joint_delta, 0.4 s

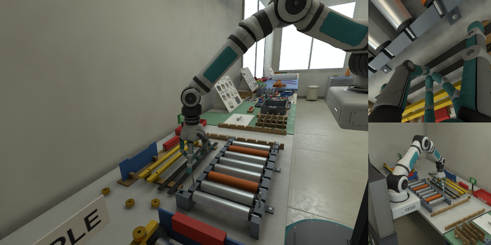R joints -28 54 80 0 45 29, 614 297 49, 0 0 -100, 100 -1 0, 9, tips 0 -13 142, 104 -34 137, 8 9 143, -8 10 142, -102 -33 138. Torso joints 717. Base. Camera 294 873 421, 50 -81 -31, -86 -50 -8

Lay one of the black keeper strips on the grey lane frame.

R518518517498466483518t500492505i509498492m505508504r495508504l489496491 B500500500
